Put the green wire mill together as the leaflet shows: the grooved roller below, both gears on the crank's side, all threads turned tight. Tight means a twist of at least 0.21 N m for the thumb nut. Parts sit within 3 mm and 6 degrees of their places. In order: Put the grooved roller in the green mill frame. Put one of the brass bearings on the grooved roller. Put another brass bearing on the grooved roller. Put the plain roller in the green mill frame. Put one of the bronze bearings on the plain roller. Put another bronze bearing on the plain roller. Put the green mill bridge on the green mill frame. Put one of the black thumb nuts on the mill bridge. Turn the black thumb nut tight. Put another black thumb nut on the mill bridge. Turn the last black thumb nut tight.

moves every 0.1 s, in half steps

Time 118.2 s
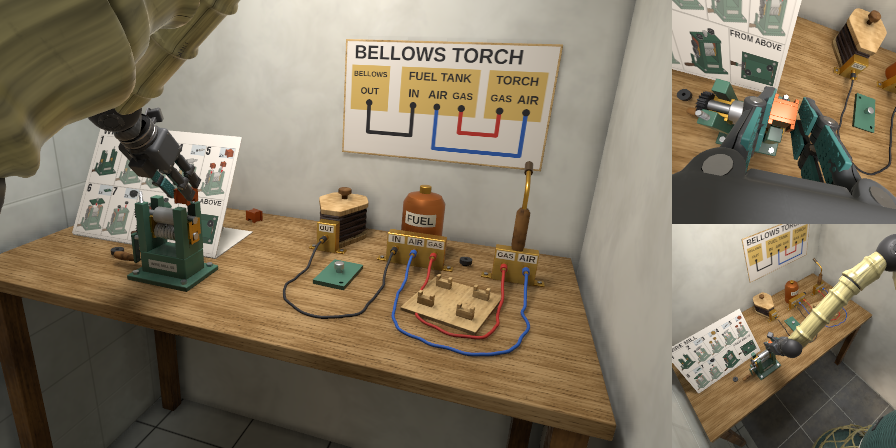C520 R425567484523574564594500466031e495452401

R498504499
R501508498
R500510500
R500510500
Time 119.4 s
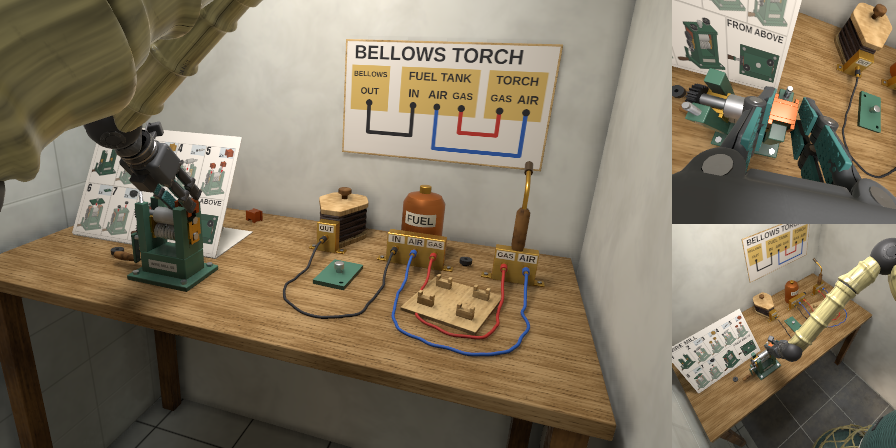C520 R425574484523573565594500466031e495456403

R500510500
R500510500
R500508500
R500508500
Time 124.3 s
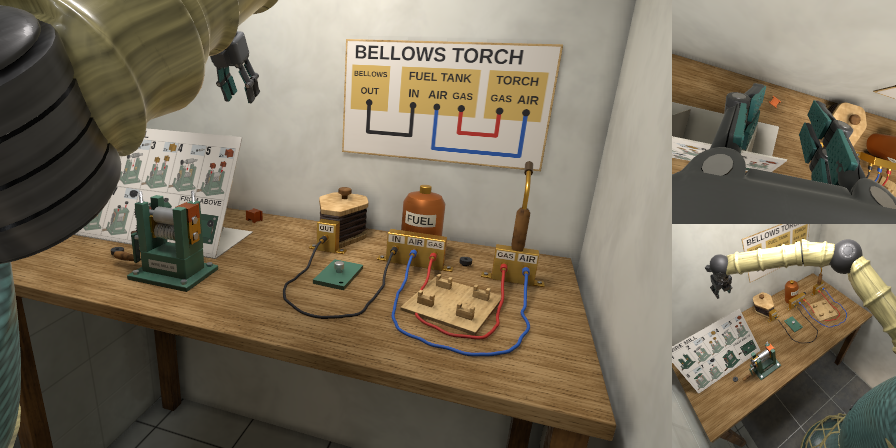C520 R440529569515588545594500467054e487463437

hold
hold
hold
hold
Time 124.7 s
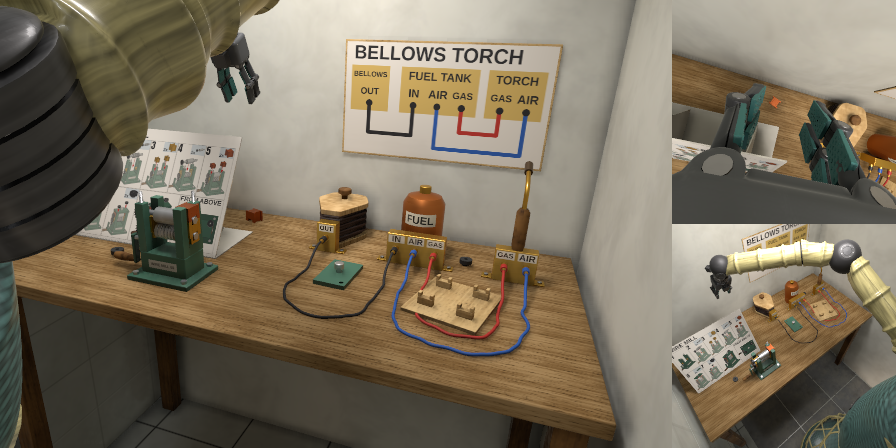C520 R440529569515588545594500467054e487463437

hold
hold
R501472498503492499500
R503452499505484499500
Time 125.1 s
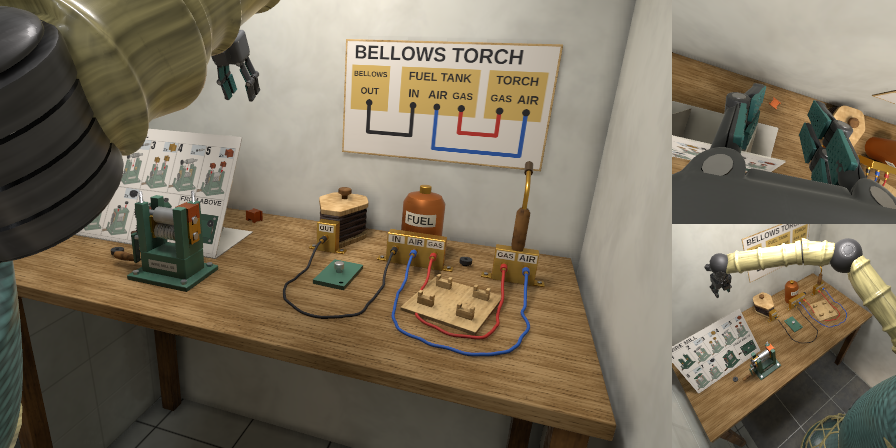C520 R441526569514587546596500471054e488462437

R509474501505478499500
R516520505505472499500
R522570511510460499500
R523600509514446499500
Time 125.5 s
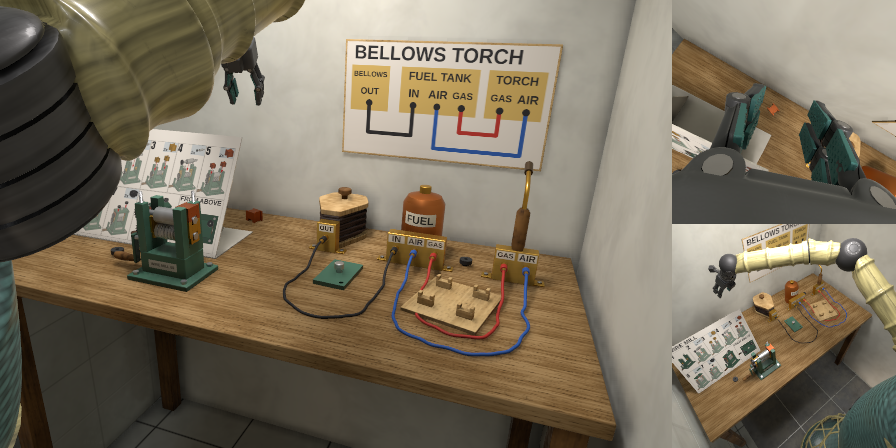C520 R444533571502584554600500496054e497465434

R522612506515438502500
R520608505517436503500
R515604507516440505500
R515598507515444507500
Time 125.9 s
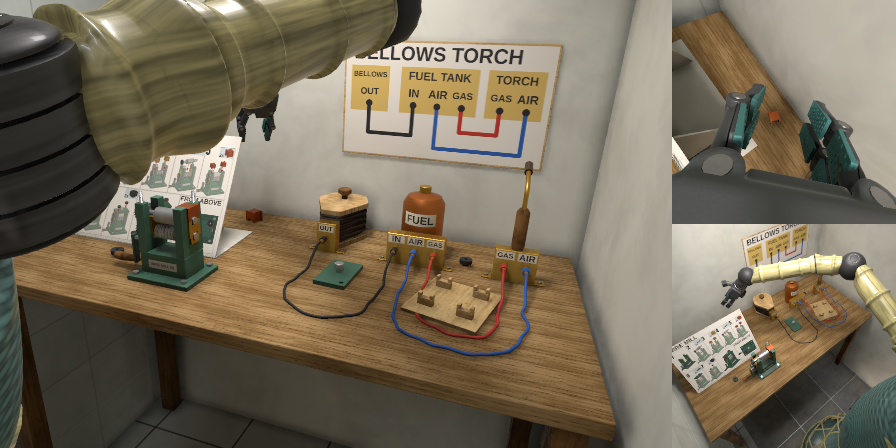C520 R448556572474578557591500541054e514487433

R512594507512448507500
R512594507512452507500
R511600509509456508500
R510610511509460508500
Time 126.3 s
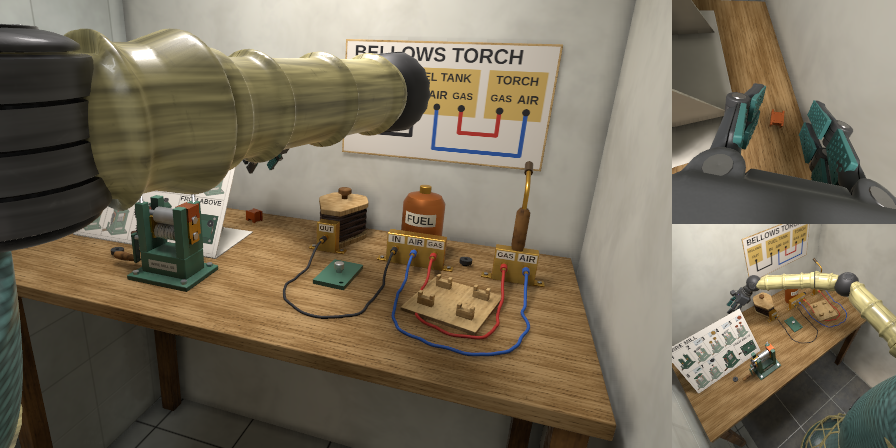C520 R451576574451572550571500570054e520516433

R506616513506474506500
R502616513502488504500
R494592510
R493564508
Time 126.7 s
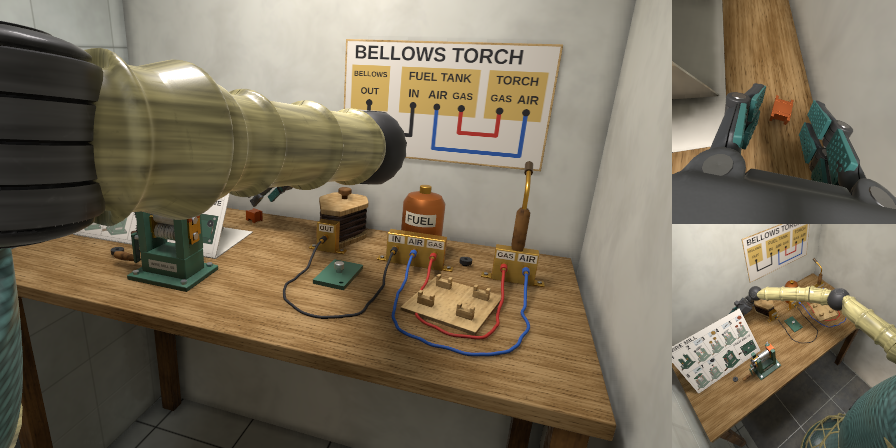C520 R451599577444569546564501577054e514537435

R495530504
R499508502
hold
hold
hold
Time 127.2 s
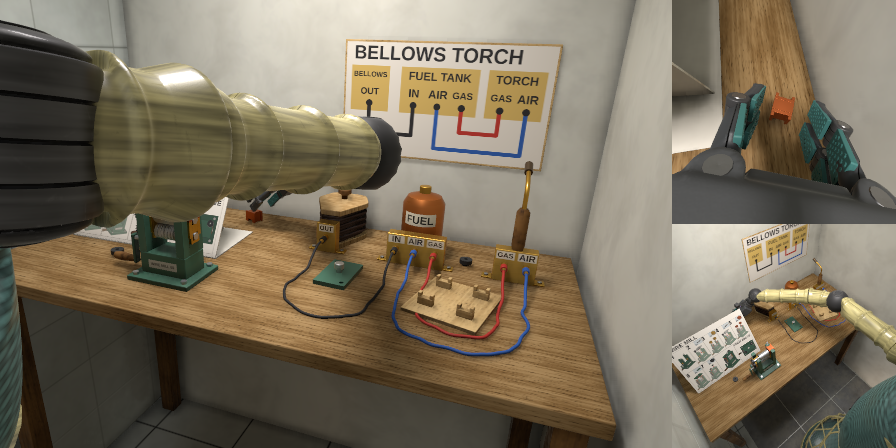C520 R451601577445569547565500576054e512539435

hold
hold
R497498501
hold
R498500499
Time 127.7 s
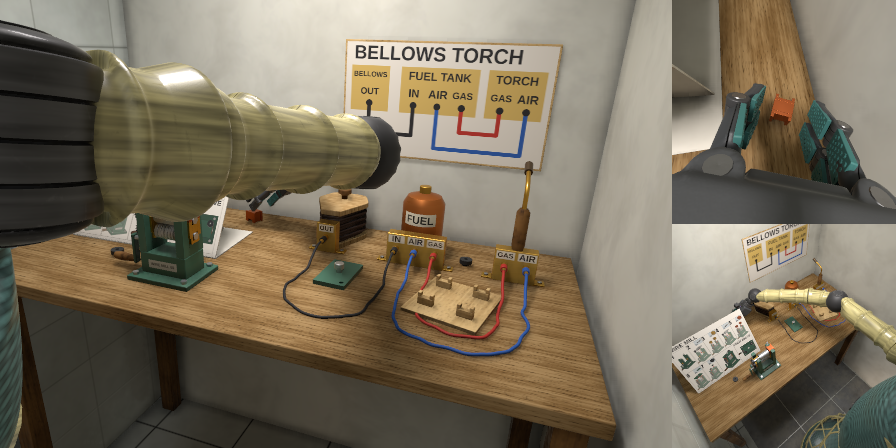C520 R450601577445569547565500576054e512539436

hold
hold
R491518506
R484534514
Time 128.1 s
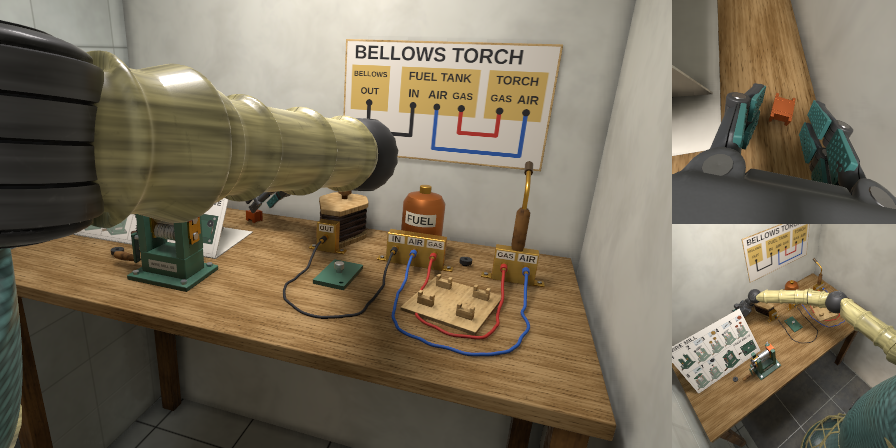C520 R449604578445569546565501576054e511540436

R481540516
R486532515501500498500
R490518508
hold
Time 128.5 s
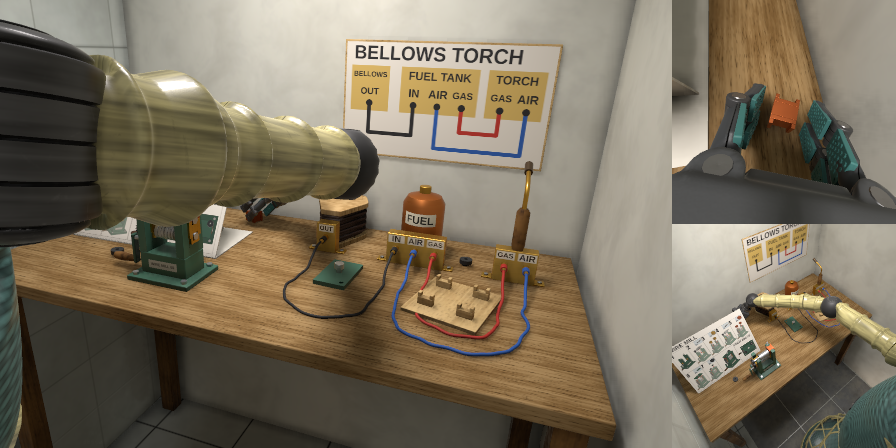C520 R447610581445569546565500576054e504545439

hold
R498498499500500500468
R498500499
hold
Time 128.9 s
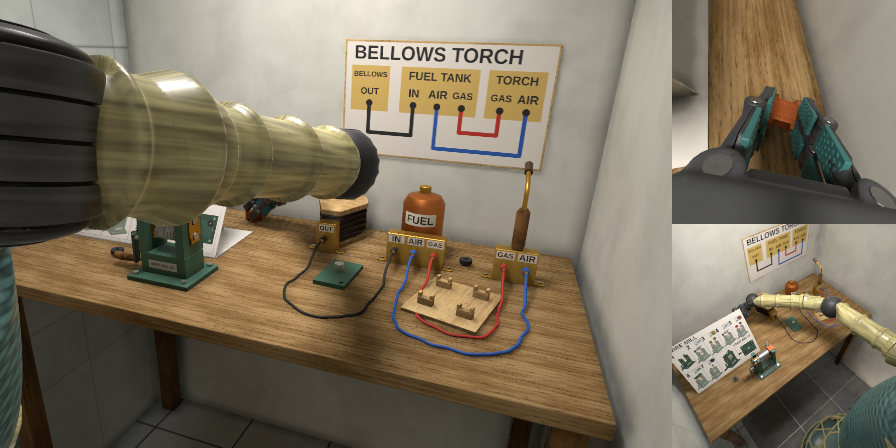C520 R447610581445569546565500576031e504544439

hold
hold
hold
R500470500
R500440500
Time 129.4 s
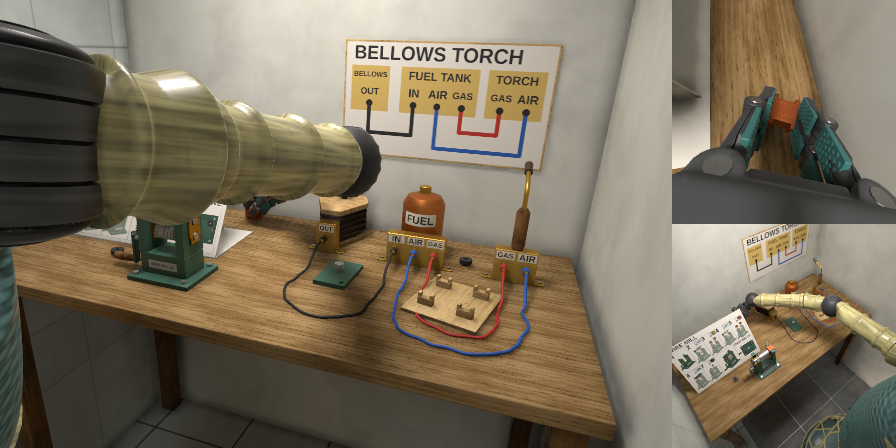C520 R447606581445569547565500576031e505543439

R500414500
R498406499
R500400500500504500500
R498396496500508500500
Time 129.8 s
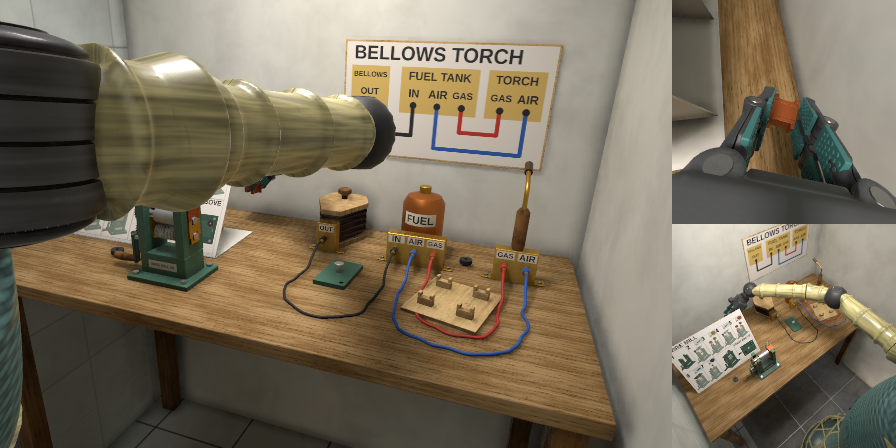C520 R446585581446570548566500575031e509532438

R495384490500516500500
R491372480500524500500
R481372465500528500500e540374473
R475380452500530500500e530358469
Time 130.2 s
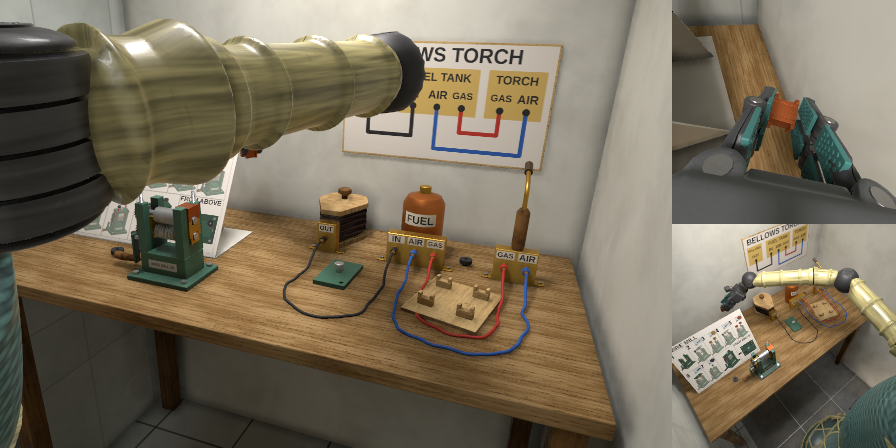C520 R444559575457570557579499561031e518509434

R470396442499532502500e522360464
R465414434499532502500e508364463
R464434429499530502500e496370465
R462448423499530502500e490388466
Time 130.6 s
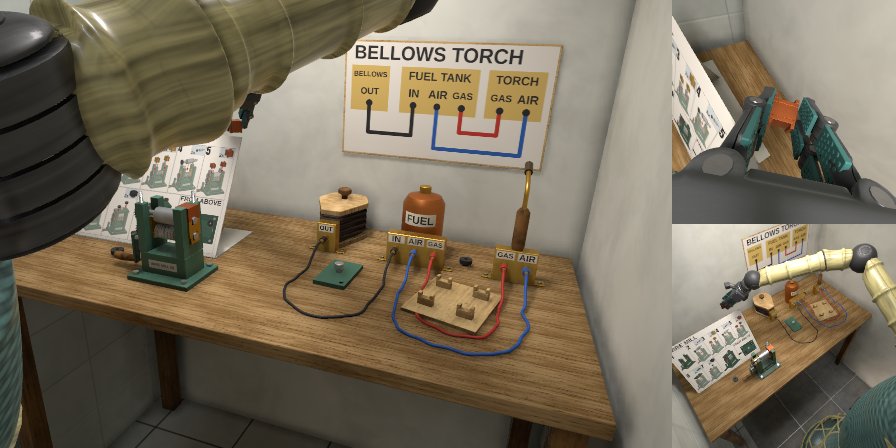C520 R436542560471569566591500541031e520479426

R458462416498532499500e494422471
R453472411498534499500
R448486401499536502500
R442496392499538502500
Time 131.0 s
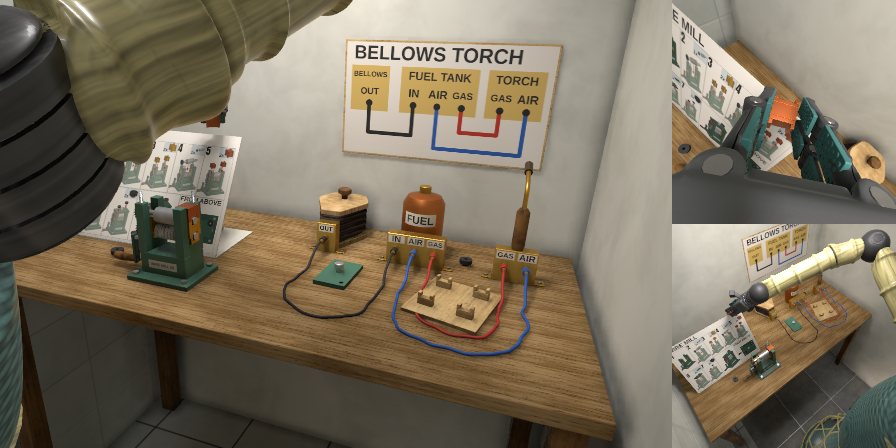C520 R427538539488569571599500516031e518463420

R440508387497540501500
R438518385497542501500
R439532388498540499500
R440542391498536499500
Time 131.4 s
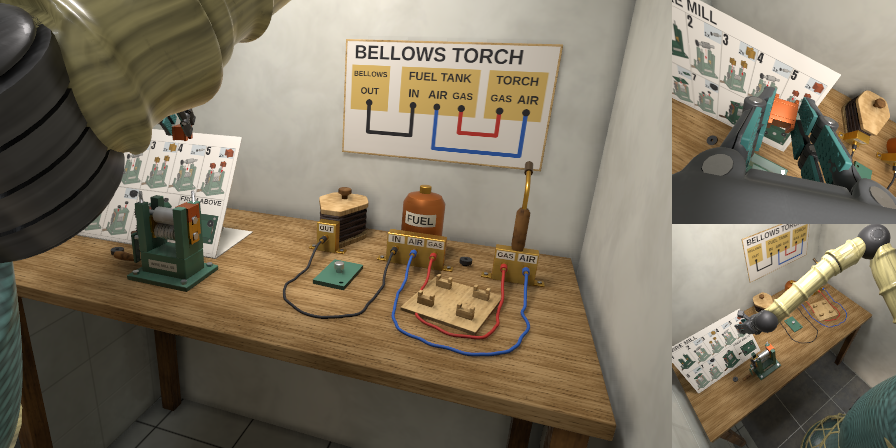C520 R414543514510569571599500487031e509455422

R440554394498532499500
R445564399500528500500
R455576416499522502500
R467582438497516501500
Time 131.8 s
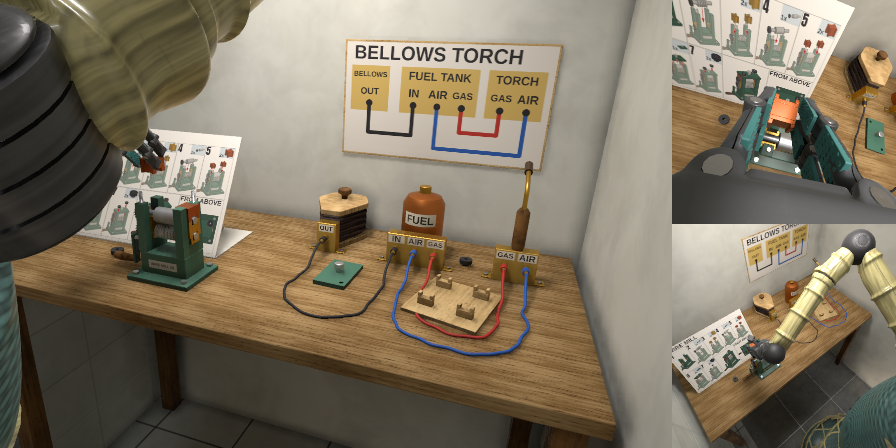C520 R404557494522569569595501469031e495456430

R483574466
R493558489
R497532498
hold
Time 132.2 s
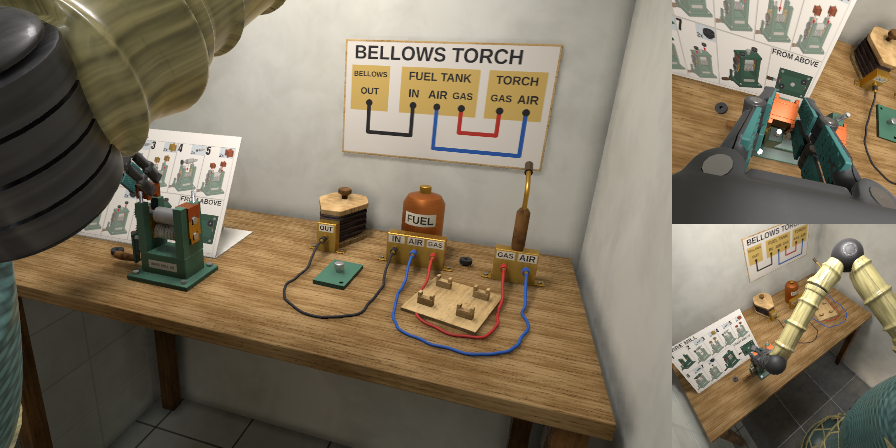C520 R403568491524570567594500467031e490463436

hold
hold
hold
R500500500
R500504500501500498500
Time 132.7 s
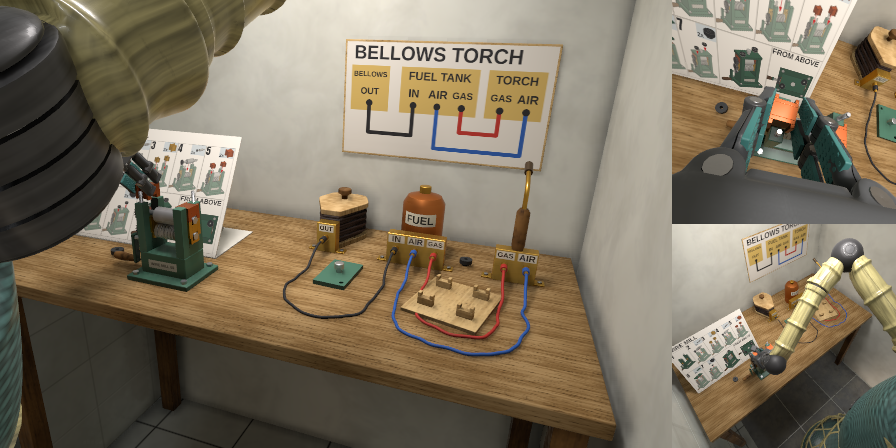C520 R403568491524570567594500467031e490463436

R500506500
R500508500
R500510500
R500510500
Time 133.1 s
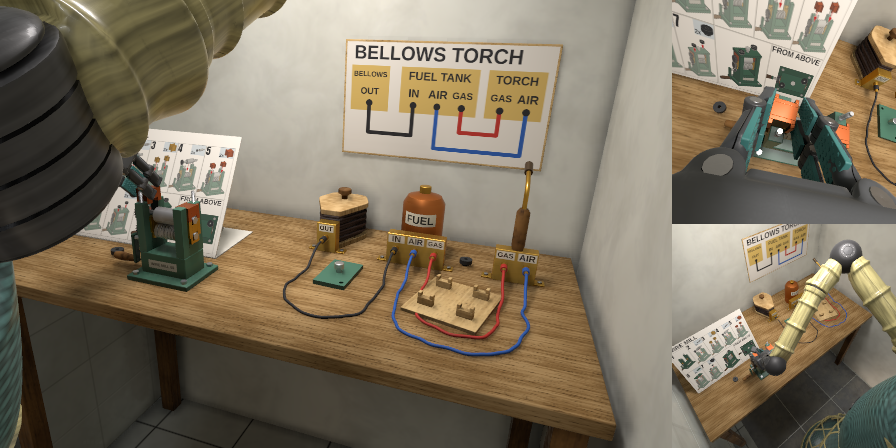C520 R403570491524570568594500467031e489464437

R498510499
R498512499
R500510500
R500510500502500501500
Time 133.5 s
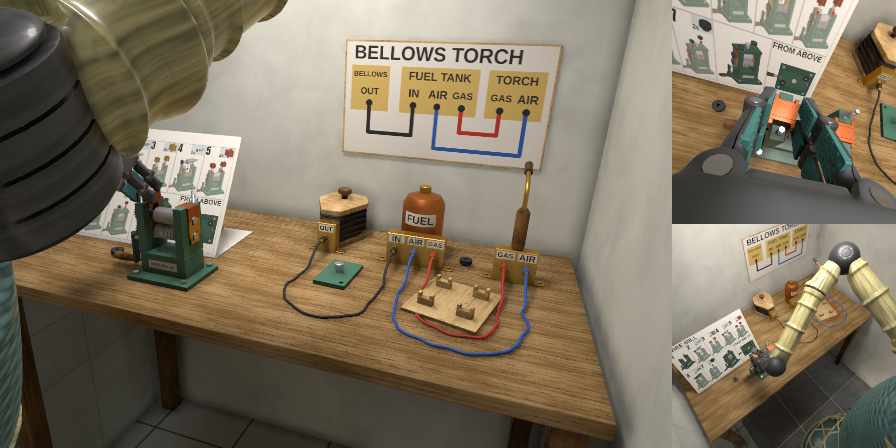C520 R403572491524570568594500467031e489466438

R500510500
R498510499
R498508499
R498508499
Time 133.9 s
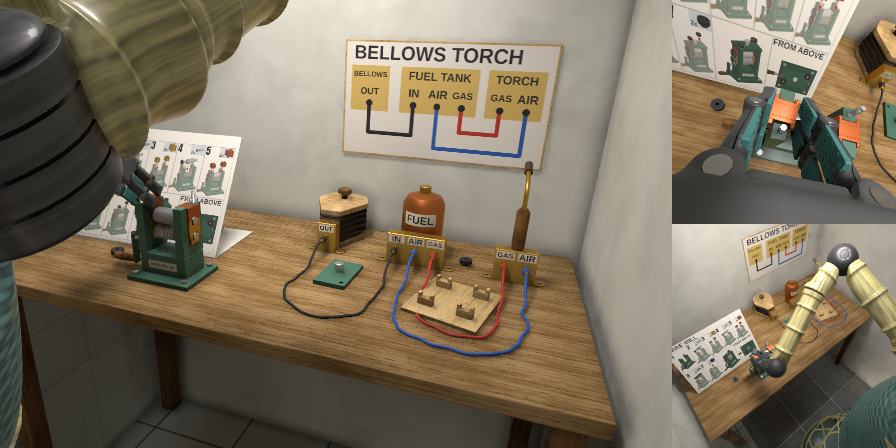C520 R403575491524569568594500467031e488467439

R500510500
R500510500
R498510499
R498508499
